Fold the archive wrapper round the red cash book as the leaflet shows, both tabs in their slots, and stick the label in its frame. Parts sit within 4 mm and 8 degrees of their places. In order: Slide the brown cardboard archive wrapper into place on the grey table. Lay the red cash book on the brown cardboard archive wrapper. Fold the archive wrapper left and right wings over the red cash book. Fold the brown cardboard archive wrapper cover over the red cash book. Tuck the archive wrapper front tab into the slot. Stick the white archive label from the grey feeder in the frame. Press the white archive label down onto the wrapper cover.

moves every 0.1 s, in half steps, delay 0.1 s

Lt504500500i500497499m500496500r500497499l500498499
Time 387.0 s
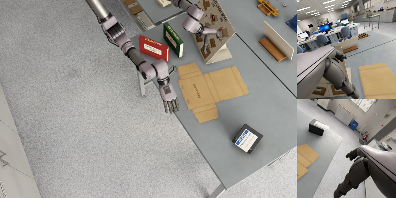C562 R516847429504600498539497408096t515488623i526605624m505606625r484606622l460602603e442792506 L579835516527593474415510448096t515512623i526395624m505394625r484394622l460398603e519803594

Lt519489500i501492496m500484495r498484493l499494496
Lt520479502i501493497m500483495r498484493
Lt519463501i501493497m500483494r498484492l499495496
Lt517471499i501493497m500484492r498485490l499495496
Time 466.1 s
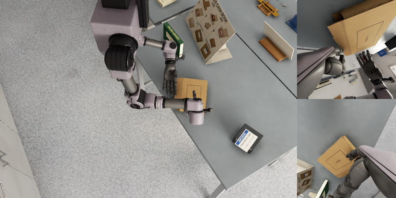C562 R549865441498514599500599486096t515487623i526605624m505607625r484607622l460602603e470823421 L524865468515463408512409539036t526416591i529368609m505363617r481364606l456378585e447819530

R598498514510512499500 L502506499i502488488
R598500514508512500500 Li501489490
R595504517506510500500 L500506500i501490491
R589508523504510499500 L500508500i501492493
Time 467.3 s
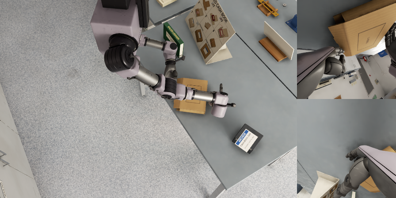C562 R589878459515509598499600491096t515487623i526605624m505607626r484607622l460602603e509808427 L524867468515464408513408538035t526416591i529370610m505363617r481364606l456378585e448819530

hold
R500500500 Li502487488
Li502487488
L500508500
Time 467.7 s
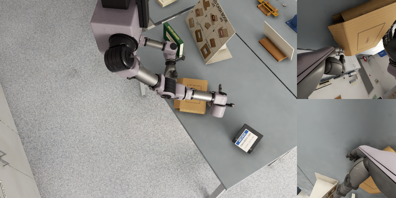C562 R588879459516510598498599490096t515487623i526605624m505607626r484607622l460602603e508808427 L524867468515463408512408538036t526416591i529368608m505363617r481364606l456378585e448819530

R498500499 L502514499
L506518500
R496500499 L508520500i501488488
L510520499
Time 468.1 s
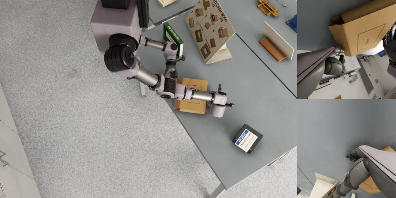C562 R588879459516510598498599490096t515487623i526605624m505607626r484607622l460602603e508809428 L525869468514463408512409539036t526416591i529369609m505363617r481364606l456378585e449820530

R498500501 L506516500
R500500500 L504508501502500499500
Li502488487
Li501488487
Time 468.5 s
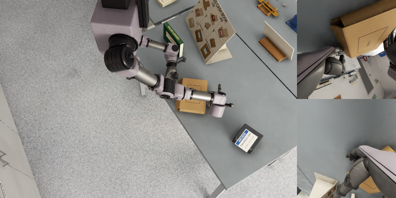C562 R587879459516510598498599490096t515487623i526605624m505607626r484607622l460602603e507809428 L526871467515463408514409539037t526416591i529365606m505363617r481364606l456378585e452820530

Li500496495
Lt499501504i500500501
R498500501 L506502500t499499503i500504504
R494500502l500501500 L514498498t499498502
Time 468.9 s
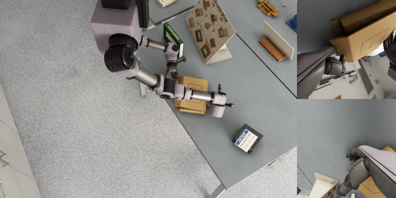C562 R587879459516510598498599490096t515487623i526605624m505607626r484607622l460602603e507809428 L526871468515463408513409539041t526417592i530359599m505363617r481364606l456378585e452820530

R492500502 L517496495t499498501
R492502502 L519494492t500499502i500501501
Li500501501
R490504503 L509496495t503500500i500501502
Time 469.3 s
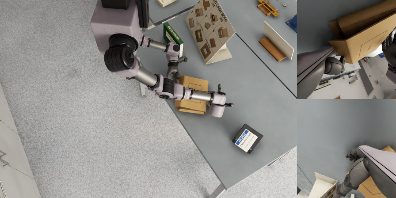C562 R587878459516510598500599489096t515487623i526605624m505607626r484607622l460602603e506810428 L528871467515464408514408538040t524417597i530362603m505363617r481364606l456378585e453821530

Lt504500498i500502502
Lt504500497
R495504504 Lt503498496
R505498503
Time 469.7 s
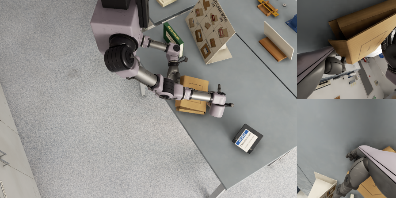C562 R587878459515511598501599489096t515487623i526605624m505607626r484607622l460602603e506810428 L529871467516464408514408538041t526420599i529364605m505363617r481364606l456378585e453821530

R516488499
R522456489503502503500l500501499
R514426477504502501500 Lt497497497
R477430465504496501500 Lt494498498
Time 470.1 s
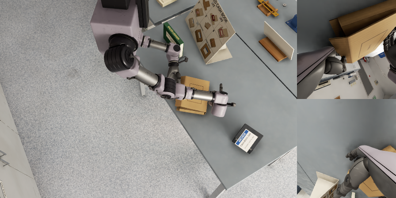C562 R590874458515510598499600490096t515487623i526605624m505607626r484607622l461601604e508809427 L529871467515464408513408538040t528418597i529365605m505363617r481364606l456378585e454821529

R443442457504490499500l500502499
R423456453501488498500 Lt496498498
R417464454499488496500 Lt499499498
R413468455499486496500 Lt503500499
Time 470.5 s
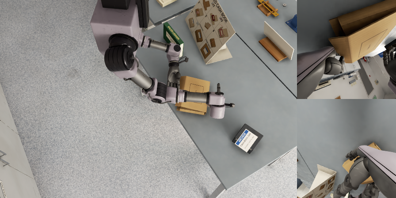C562 R580861450511509599500600491096t515487623i526605624m505607626r484607622l461601604e495816425 L529871467515464408513408538038t522417596i529365605m505363617r481364606l456378585e454821529

R412474458499484496500 Lt506501499
R413490470499484496500 Lt506501499
R415504482496482495500 Lt506500499
R422516492494484495500 Lt505500499
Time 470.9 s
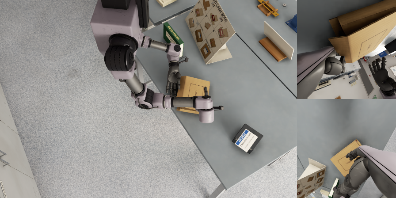C562 R561856441501511599504599489096t515487623i526605624m505607626r484607622l460602603e479822420 L529871467515464408513408538039t526418595i529365605m505363617r481364606l456378585e454821529

R434522495495486497500 Lt502499499
R454532500494492502500 Lt497499498
R478534505493500504500 L500500500t495499498
R491524505495502504500 L488496502
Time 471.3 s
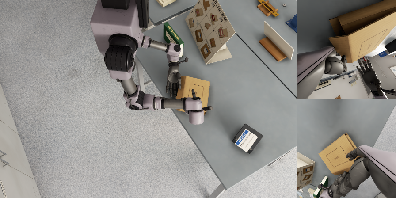C562 R546861440492516598506599485096t515487623i526605624m505607626r484607622l460602603e468824420 L529871467515464408513408538040t529419596i529365605m505363617r481364606l456378585e454821529

L474494504499502498500
L468492504499502498500
L470490503499502498500t500499499
R501500502 L478490503
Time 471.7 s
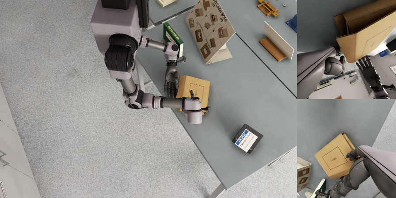C562 R545864441493518598505598482096t515487623i526605624m505607626r484606622l460602603e467824422 L525869467514464408512408538039t525418594i529365605m505363617r481364606l456378585e450820530

L488494502499500498500
Rr500501499
hold
R500500500r500502499
